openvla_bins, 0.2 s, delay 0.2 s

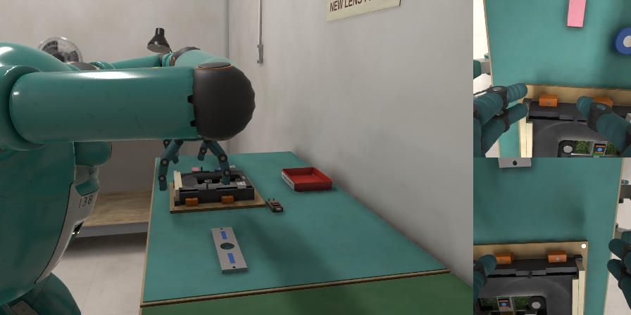R -89 47 792, 0 97 26, -98 5 -18, 115, tips 0 -67 146, 12 65 147, -12 66 147. L -128 -4 989, 1 97 25, 98 -5 18, 49, tips 0 34 145, 12 -33 146, -12 -33 146. Base. Camera 324, 0 -97 -26

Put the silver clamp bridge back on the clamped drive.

131 128 121 128 163 137 178 128 131 128 128 122 128 128 122 128 143 123 141 129 128 131 78 128 127 127 128 129 128 128 129 128 128 128 128
